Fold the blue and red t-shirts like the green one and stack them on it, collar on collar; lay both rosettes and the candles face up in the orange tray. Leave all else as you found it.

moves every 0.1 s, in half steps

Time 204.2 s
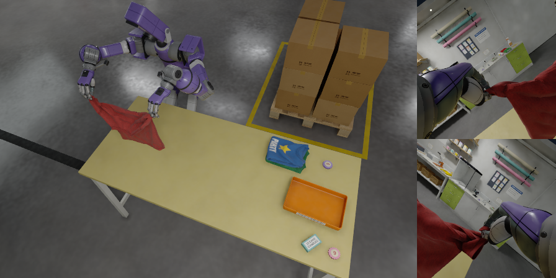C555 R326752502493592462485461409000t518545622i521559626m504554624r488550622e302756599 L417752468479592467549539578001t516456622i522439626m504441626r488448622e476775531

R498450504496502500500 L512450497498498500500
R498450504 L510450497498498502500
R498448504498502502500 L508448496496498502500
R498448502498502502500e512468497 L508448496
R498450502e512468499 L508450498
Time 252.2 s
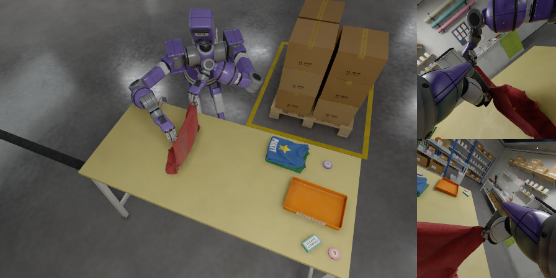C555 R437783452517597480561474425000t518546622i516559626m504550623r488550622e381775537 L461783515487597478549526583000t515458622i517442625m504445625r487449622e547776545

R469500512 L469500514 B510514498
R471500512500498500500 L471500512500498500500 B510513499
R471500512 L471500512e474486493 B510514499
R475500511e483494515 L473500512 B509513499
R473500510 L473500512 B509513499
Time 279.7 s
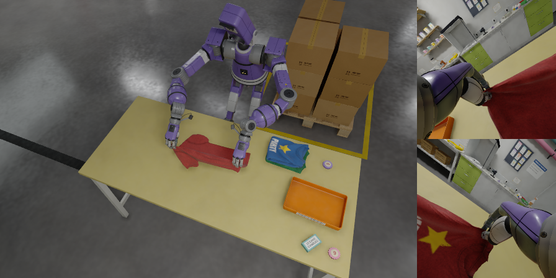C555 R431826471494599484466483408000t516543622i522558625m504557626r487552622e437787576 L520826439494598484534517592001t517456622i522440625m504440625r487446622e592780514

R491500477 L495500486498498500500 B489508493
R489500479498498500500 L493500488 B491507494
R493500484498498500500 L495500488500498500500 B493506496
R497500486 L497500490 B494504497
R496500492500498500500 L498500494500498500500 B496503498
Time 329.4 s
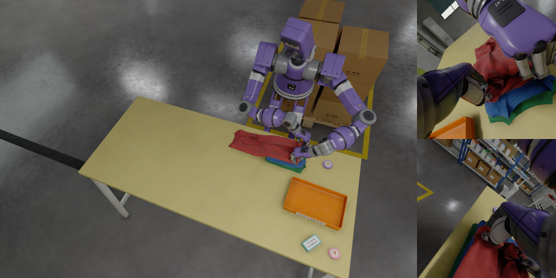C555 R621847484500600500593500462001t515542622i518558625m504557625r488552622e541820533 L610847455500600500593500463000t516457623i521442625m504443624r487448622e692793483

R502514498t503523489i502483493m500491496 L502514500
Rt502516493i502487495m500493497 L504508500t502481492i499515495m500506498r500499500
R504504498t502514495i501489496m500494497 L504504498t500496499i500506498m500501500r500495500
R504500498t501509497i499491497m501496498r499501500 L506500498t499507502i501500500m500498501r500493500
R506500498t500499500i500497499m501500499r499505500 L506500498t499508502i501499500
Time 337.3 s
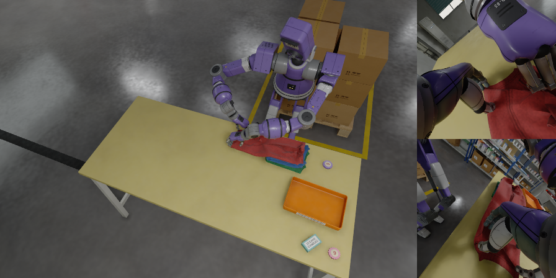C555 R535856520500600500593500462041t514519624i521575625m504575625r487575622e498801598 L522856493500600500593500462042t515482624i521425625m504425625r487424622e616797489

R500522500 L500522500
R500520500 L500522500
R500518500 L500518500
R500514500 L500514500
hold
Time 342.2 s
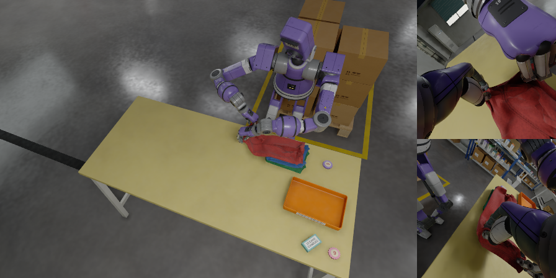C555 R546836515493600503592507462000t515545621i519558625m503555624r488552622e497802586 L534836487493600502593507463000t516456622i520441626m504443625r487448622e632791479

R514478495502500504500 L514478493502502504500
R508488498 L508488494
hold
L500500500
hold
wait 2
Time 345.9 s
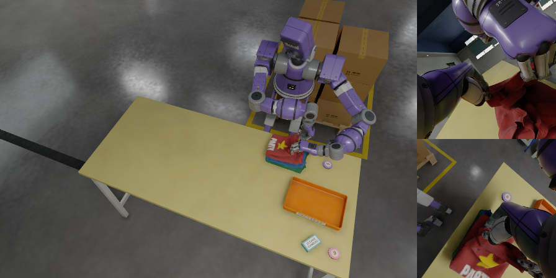C555 R615828487449583521577555468000t516545621i519558625m503555624r488552622e550780511 L603828458449584521578555468000t516455621i520441626m504443625r487448622e696800489

R537540486502500506500e551506491 L537542484504500506500
R533540488502500506500 L533540486502500506500
R525536489 L525536489502500504500
R516526493500500502500 L514528493502500504500
R508514496 L506514496
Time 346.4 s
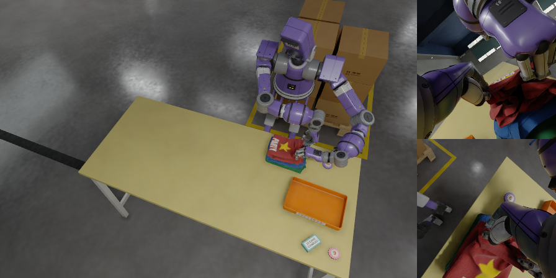C555 R621837484446581522575559469000t516545621i519558625m503555624r488552622e561782509 L610837455445581522575559470000t516455621i520441626m504443625r487448622e696804491

L502506498
hold
L500500500
hold
R502500500
R504502498 L504502498
R508504496 L506504494
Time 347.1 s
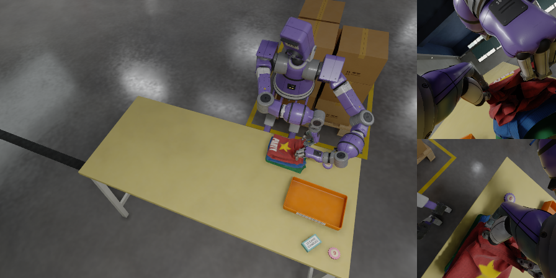C555 R622837484446581522575558469000t516545621i519558625m503555624r488552622e562783509 L610837455445581522575559469000t516455621i520441626m504443625r487448622e696804491

R510506497 L510506495
R512508497 L510506495
R510510497 L510508495
R510510497 L510512495
R508512496 L508514496
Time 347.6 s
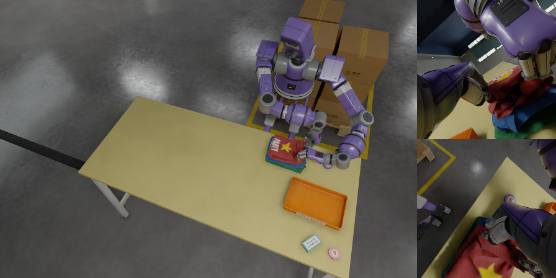C555 R624839483446581522575558469000t516545621i519558625m503555624r488552622e565784509 L613839453445581522575559469000t516455621i520441626m504443625r487448622e696805491

R506512496 L506512498
R504510498 L504510498
R504506500t503521490i501482493m501493497 L502506498t502479490i500519492
Rt501511496i502488496m501496499r500502500 L502502498500500498500t501489496i500513496m500506498r500498500
R504500498t500495501i502497499m501502500r500506500 L504500498t499504501i501504498m500500499r500494500
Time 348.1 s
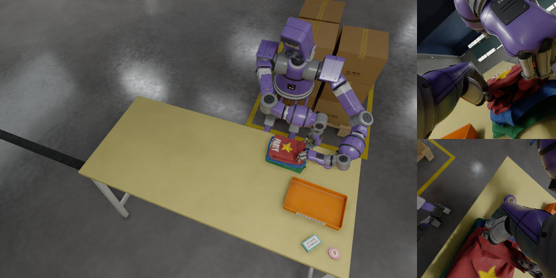C555 R626841482446581522575558469000t516545622i520558626m503555625r488553622e567785509 L614841453446581522575559469000t516455622i521441626m504443625r487448622e695805491

R504498498t499489503i501501500m501504501r500507500 L506498498498500498500t499510503i500500499m500498500r500493500
R504496498500500498500t499486503i500503500m500506501r500507500 Lt498513502i500497499m501495500r500493500
R504496498t499488502i500505500m500505501 L504496498t499511501m500495500r500495500
R504498498i500504500m500504500r500504500 L504496498500500498500i500496500m500496500r500495500
R504498498498500498500t500498500i500503500r500503500 L504496498t500502500m500497500
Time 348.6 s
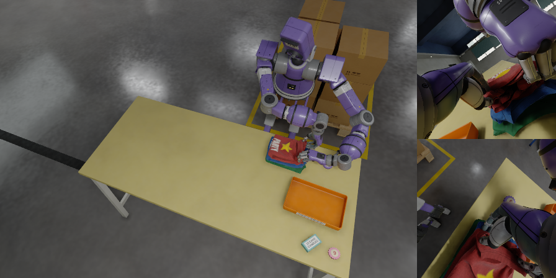C555 R627841482447582522575558469017t515530625i521562625m504562625r488562621e568785509 L615841452447582522576557469017t515470624i521438625m504438625r487438622e696804491

R504498498t500498500i500504500m500504500r500504500 L504498498t500502500i500496500m500496500r500496500
R504498498r500503500 L504498498500500498500
R506498498500500498500t500497500i500504500m500504500r500504500 L504498498t500504500i500495500m500496500r500495500
R504496498t500497500i500503500m500503500r500503500 L504498498498500498500
R504498498
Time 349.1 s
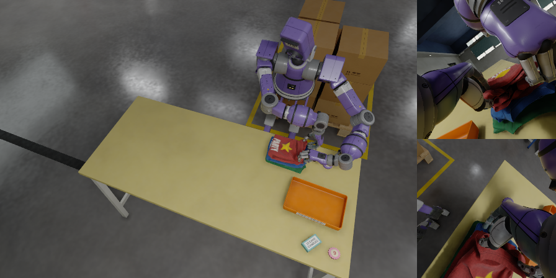C555 R628840481448583521576556469026t515527625i521567625m504567625r488568622e568785509 L616840452448583521577556469026t514474624i521432625m504432625r487432622e697804491

Rr500501500
L500500500
hold
hold
R502500500498500498500 L504500498
R504500498498500496500 L506500496498500498500
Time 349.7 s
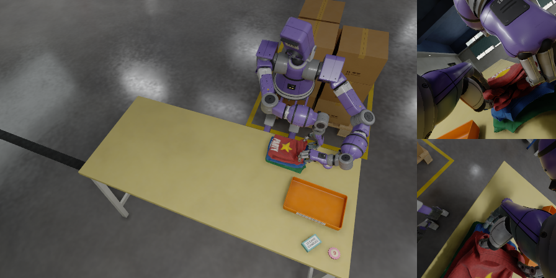C555 R629840481449583521577555468027t515526625i521568625m504568625r488569622e568785509 L617840452448583521577556469028t514474624i521432625m504432625r487431622e697803491

R508500496498500494500 L510500497498500494500
R512500495498500494500 L512500497498500492500
R514500495496500494500 L512500495498500494500
R514500495496500494500 L512500495496500494500
R512500495496500494500 L514500495496500492500
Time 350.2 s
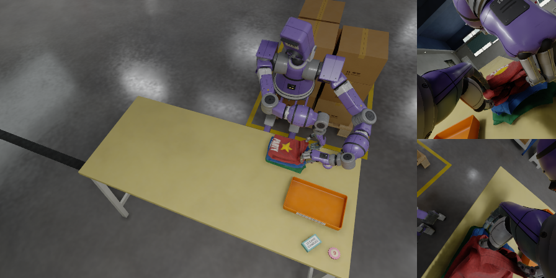C555 R632840480453586519580550467027t515526625i521568625m504568625r488569622e568785510 L620840450454587519580550467028t514474624i521432625m504432625r487431622e698802491

R512500495496500492500 L514500495496500492500
R512500495496500492500 L512500495496500494500
R512500495498500494500 L512500495498500494500
R510500495498500494500 L510500495498500494500
R508500496 L508500496498500496500
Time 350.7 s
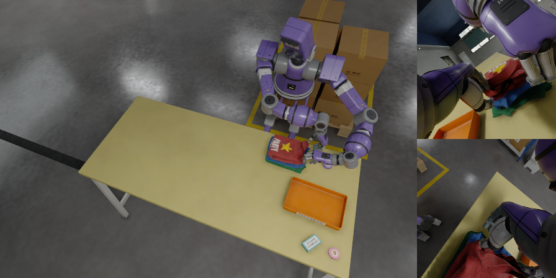C555 R635840478459590517583545466027t515526625i521568625m504568625r488569622e569786510 L623840449459590517583545466028t514474624i521432625m504432625r487431622e699800491

R502502498498500498500
hold
R500500500
hold
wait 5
R504500498500500498500 L504500498498500496500
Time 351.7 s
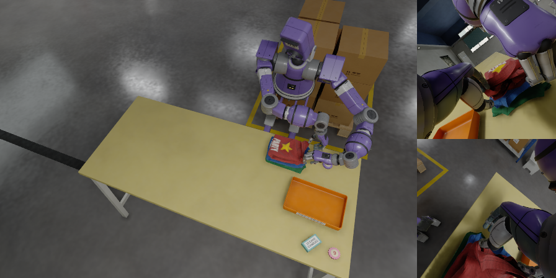C555 R635840478459590516583544466027t515526625i521568625m504568625r488569622e568787510 L624840449459590517583544466028t514474624i521432625m504432625r487431622e699800491

R510500497498500494500 L510500497498500494500
R516498495496500492500 L516498493496500492500e506484496
R519496491495500490500 L519496491497500490500
R519494491495500486500 L521492491495500488500
R518490493495500486500 L518490493495500486500
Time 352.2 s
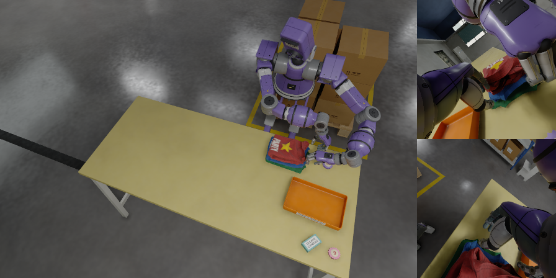C555 R640840476468594513587535464027t515526625i521568625m504568625r488569622e568788510 L629840447468594513587535465028t514474624i521432625m504432625r487431622e701796490

R514484495495500488500e488490497 L514484495495500486500
R512480497495500490500e488482495 L512480495495500490500
R506476496497500490500e486480495 L508476496496500492500
R506476496496500492500e488482497 L506476498496500492500
R502480498498500494500e492486498 L502480500
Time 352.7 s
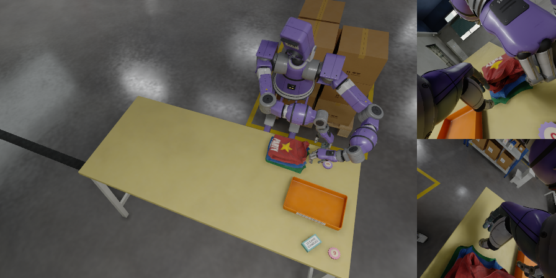C555 R643834475476597509589525463027t515526625i521568625m504568625r488569622e566784509 L631834446477597509590525463028t514474624i521432625m504432625r487431622e703792490

R502486500 L502484500498500496500
R500492500500500498500 L500492498
hold
hold
hold
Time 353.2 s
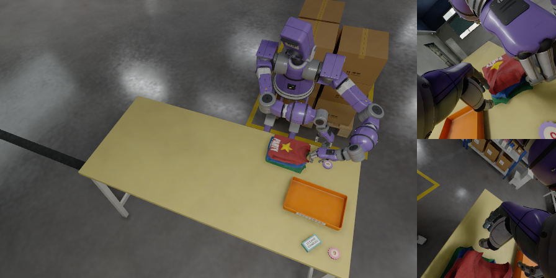C555 R643833475478597509590524463027t515526625i521568625m504568625r488569622e565783509 L631833446478597509590524463028t514474624i521432625m504432625r487431622e703791490

hold
hold
hold
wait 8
R490490507498500498500 L500494500500500502500t501502500i500499500m500498500r500499500
R477478517498500496500t500499500i500501500m500501500r500501500e462482500 L500488500502500502500t501503500i500497500m500497500r500497500
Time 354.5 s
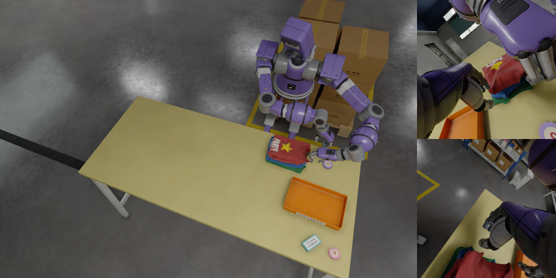C555 R643832476478597509590524463028t515526625i521568625m504568625r488569622e564783509 L631832446477597509590525463028t515475624i521431625m504431625r487430622e703791490

R461464524498502494500e440468501 L498482502502500504500t500504500i500497500m500496500
R450456531498504494500i500501500r500501500e426456506 L496480502502500506500i500497500r500497500
R442462533496506494500e417466513 L496482502502500506500t500504500i500496500m500496500r500496500
R440474531498506494500t500498500i500501500m500501500r500502500e421482519 L494484502502500506500
R436484526498506492500i500501500 L492490504504500504500t500505500i500495500m500495500r500495500
